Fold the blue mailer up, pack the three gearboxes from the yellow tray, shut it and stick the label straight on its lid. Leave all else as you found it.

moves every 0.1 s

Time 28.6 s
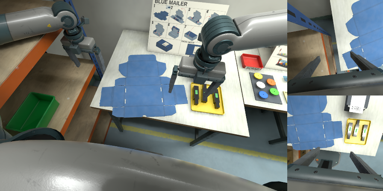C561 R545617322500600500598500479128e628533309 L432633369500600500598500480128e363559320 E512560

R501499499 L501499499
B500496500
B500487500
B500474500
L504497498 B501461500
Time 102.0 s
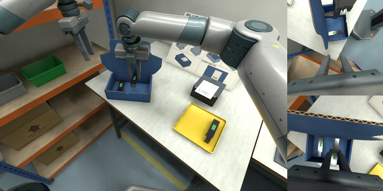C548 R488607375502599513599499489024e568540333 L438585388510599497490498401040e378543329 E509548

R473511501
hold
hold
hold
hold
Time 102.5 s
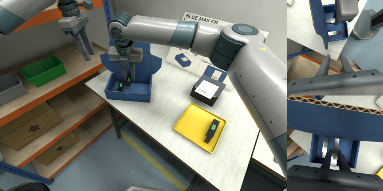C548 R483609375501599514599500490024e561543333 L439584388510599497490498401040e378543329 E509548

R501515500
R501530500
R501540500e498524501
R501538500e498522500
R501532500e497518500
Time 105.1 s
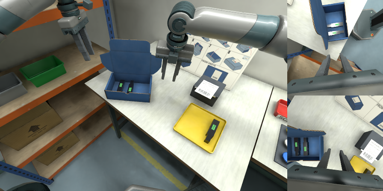C548 R532600367501599515596503473038e606538323 L438584388510599497490498401040e378543329 E509548

R561497446499513499500
R554498437499514499500
R549499432499514499500
R547499430499514499500
R547499429499514499500e546496459
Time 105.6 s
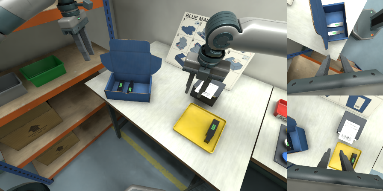C548 R553600342505599514590502456038e629538309 L438584388510599497490498401040e378543329 E509548

R547500429499515499500
R546506431498514499500
R543515435498513499500
R531536452498510499500
R518553471499506499500
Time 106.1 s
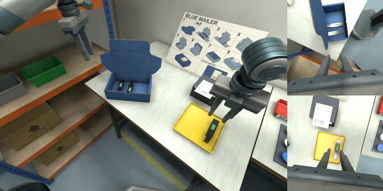C548 R570606318508599512581501441038e646539292 L438584388510599497490498401040e378543329 E509548

R507548487
R502529495
hold
hold
hold
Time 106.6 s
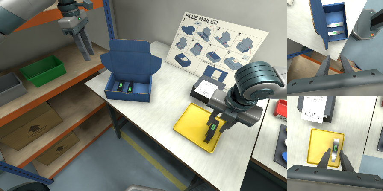C548 R571616316509599511580500440038e648547290 L438584388510599497490498401040e378543329 E509548

hold
R500507499
R500515498
R500521497500501500500
R500522498
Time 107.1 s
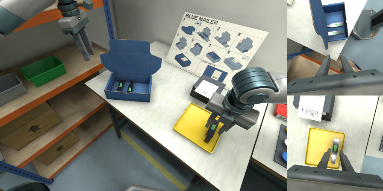C548 R571621316509599511580500439038e648550290 L438584388510599497490498401040e378543329 E509548

R500516498
R500509499500500500462
hold
hold
hold
R500496499
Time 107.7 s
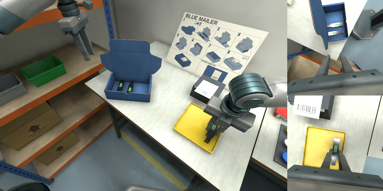C548 R571624316509599511579500439024e647553290 L438584388510599497490498401040e378543329 E509548

R500475499e500482501
R499451500e501466500
R496433504501499500500e498455502
R491430510500497500500
R481446527500494500500
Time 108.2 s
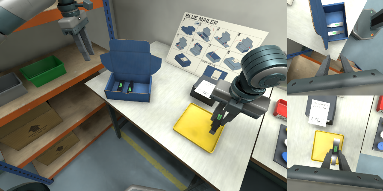C548 R569604318508599512580500441024e647541291 L438584388510599497490498401040e378543329 E509548

R469466544499491500500
R461485557500488501500
R457494563500487501500
R456498564501486501500
R456499565502486501500
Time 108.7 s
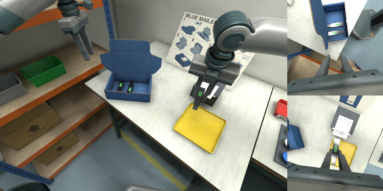C548 R554598341506599511589500455024e632536306 L438584388510599497490498401040e378543329 E509548

R456500565502486501500e453501537
R456500565502487501500
R453501562502487501500
R448502557502487501500
R440504543502487500500
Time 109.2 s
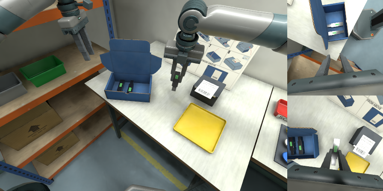C548 R534598366502599512596501472024e612537320 L438584388510599497490498401040e378543329 E509548

R432506530502488500500
R426507518502489499500e430503527
R424509512502490499500e429503523
R427515508501491499500
R436521506501492499500
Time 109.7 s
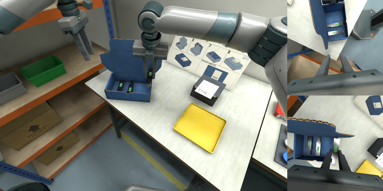C548 R505602373502599513599500486024e585538330 L438584388510599497490498401040e378543329 E509548

R456518504
hold
R492503500501499501500
hold
hold
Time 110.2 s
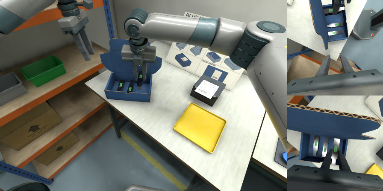C548 R497606374502599514599500490024e575541332 L438584388510599497490498401040e378543329 E509548

R501499499
R501508499
R501523500
R502535500
R502539500
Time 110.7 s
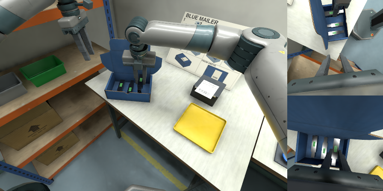C548 R497614374502599514599500490024e575544333 L438584388510599497490498401040e378543329 E509548

R501535500e497520501
R501529499
R500521499
hold
hold
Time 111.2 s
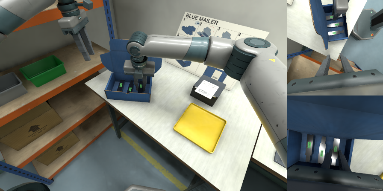C548 R497624375502599514599500490024e575551333 L438584388510599497490498401040e378543329 E509548

R501500499
R501499499500500500514
hold
hold
hold
R501487497
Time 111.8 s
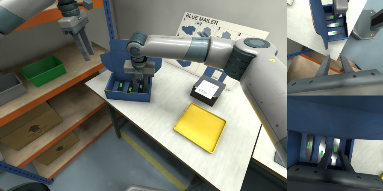C548 R497624375502599514599500490038e574551333 L438584388510599497490498401040e378543329 E509548

R500464494500499500500
R505445492499494501500
R514436493498484503500
R525442495497474505500e536474492
R534452499497466507500
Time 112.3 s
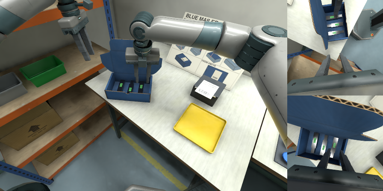C548 R500606373498599513600502503038e581542332 L439584388510599497490498401040e379543329 E509548

R538462501498461508500
R540468503499459509500
R539471505501458510500 L506497503501500500500
R537474507503458511500 L515493510
R533476510506459511500 L524489517
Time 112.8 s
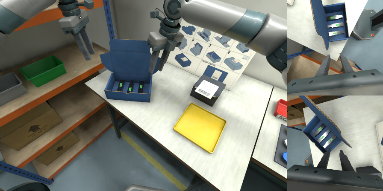C548 R515592375480598505582514556038e600541326 L440584389510599497490498401040e379543330 E509548

R529479514509459512500 L529487521501500500500
R525482518512460512500e523511490 L525489518
R521484521515461513500 L516493511501499500500
R518485523517462513500
R516485524519463513500
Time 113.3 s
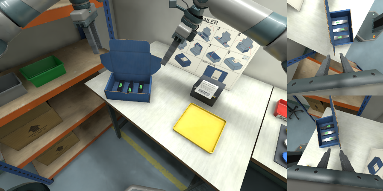C548 R525585382460592504537512592038e610546322 L448581395510599498490499400040e388540335 E509548

R514488521517470511500 L501499499501500500500
R509493513511481507500 L501499499
R505497505506491503500
hold
hold
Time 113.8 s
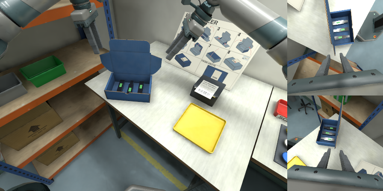C548 R528583388450587505510500600038e612550321 L448581395510599499490500400040e388540335 E509548

hold
R492513500 L502514499
R484527502 L504530499500500500497e501514502
R477539503 L505544500e498520500
R475540503499500500497 L505546500
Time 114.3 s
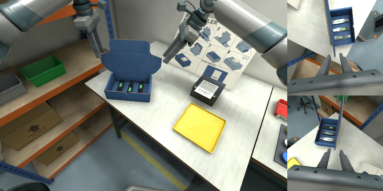C548 R524589388451587505510500600038e610554322 L449588396510600498490499400037e387544335 E509548

R482529501 L504533499
R490516498500503500500 L502518497500498500463
R496504493501515500465 L501505493500486500500
R497500488501529500500 L502500488500472500500
R496499484500539500500e521496490 L503500484500461500500
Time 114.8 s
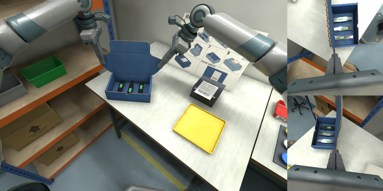C548 R519598388452587511523500597002e610559321 L449598394510599500502499400002e385549334 E509548

R493499483500544500500e516493492 L505500483500456500500e491500493
R491499484500545500500e506488498 L507500483500455500500
R489499486500546500500e492489505 L508500484499454500500
R487499487500546500500e481489511 L510500485499454500500
R486499489500546500500 L512500486499453500500
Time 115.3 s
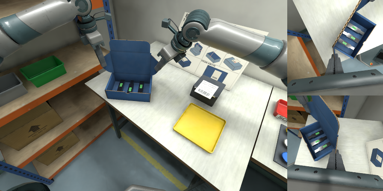C548 R516597382468587538576500565002e613554320 L452597388508599506560500420002e381548332 E509548

R484500491501546500500 L514500487500454500500
R483500492502546500500 L515500487501454500500
R482501492504545500500 L516501488503454499500
R483503492508543501500 L515503488507456498500
R485506490514535501500e450505516 L513506487513464496500e504504503
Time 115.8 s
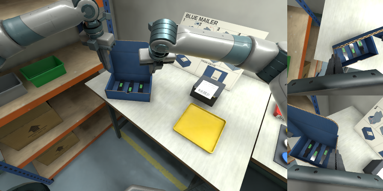C548 R510598379497584554600499506002e594552328 L457597384503599514596501473002e383548333 E509548

R489510488521526501500e461511510 L509510486520473495500e486509492
R493514486528515500500e472518506 L505514485527484494500
R496518486533507498500e479522504 L502518484532492495500
R498520486536502497500 L500521485535497496500
R499520487535501496500 L500521486534499496500
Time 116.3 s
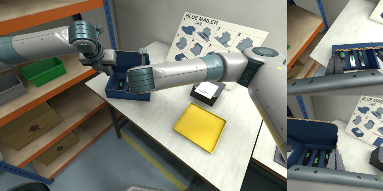C548 R507603374512557581599503484002e582558332 L460603379504585552600497496002e375554327 E509548

R500515491525500497500 L501515490525500497500
R500508494
hold
L502498496500500500518e499497500
L500483482499501501500e498487500
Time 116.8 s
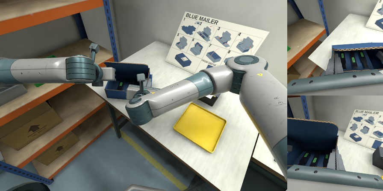C548 R506606372513538592599504485002e578564331 L459606376506572569600495496011e371561323 E509548

L499465466498503503500e497476501
L498452454493509509500e499461503
L500447448487517516504
L502449449482524521500
L504453453479530523505
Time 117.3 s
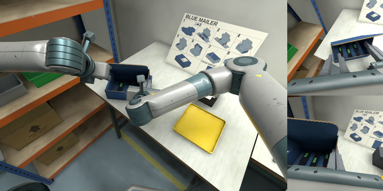C548 R506608372513538592599504485002e578565332 L459592361506580560598507481024e372548324 E509548

L508457470478533523500
L513460489479536522511
L520464513480538519500
L525467531481540517516
L528471543482541514500e540474521
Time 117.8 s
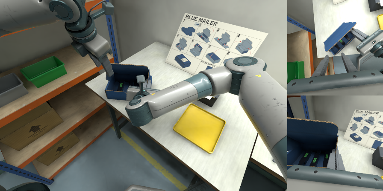C548 R506608372513538592599504485002e577565332 L464577358503595532572521433056e381534330 E509548

L529475547483542512514e545476522
L528485544485543510500e545478520
L527495539486543508506e544484519
L526509532487544506500e544496520
L525518526488543504500e542507520
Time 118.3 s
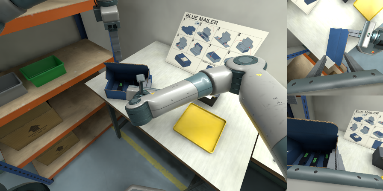C548 R506607372513538592599504485002e577564332 L475571375501600508518507402076e399524338 E509548

L518518517492532503500
L511512509
L504504503499507500500
hold
hold
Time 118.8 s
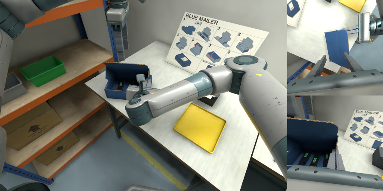C548 R506607372513538592599504485002e577564331 L479575380500600499490500400076e406527342 E509548

L501499499
L501505494
L500516485501501501500
L499529477500501501500
L498537475
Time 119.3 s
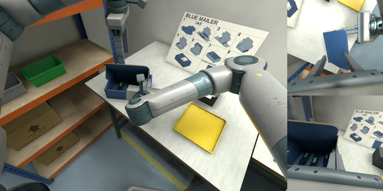C548 R506607372513537592599504485002e577564331 L479579376500600500489500401076e404529342 E509548

L498543483497500500500
L500546498493500501500
L501540508494500501500e508521506
L502528510502500500500
L501516507509500499483
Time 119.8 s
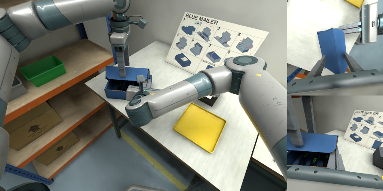C548 R506607372513537592599504485002e577564331 L479593375499600494490494401076e403537343 E509548

L501508504511501499500
R499497493500500501512 L500505503508500499473
R498493481e494490502
R496488471e478461506 L501502501
R499485465498500501500e470433507 Le502502501
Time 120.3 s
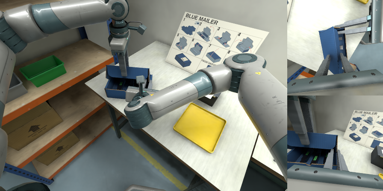C548 R506605368513537592599504485014e575560332 L479596376500600504489504401042e401538342 E509548

R512482464492500501500e487420503
R529482466484500501500e515419495 L500503499503500500500
R545484472476501502500e545417485 L500511494513500499500
R553486477473500500500e560424476 L499520487523500498500
R549488480478498488500e544434478 L499529483528500497500
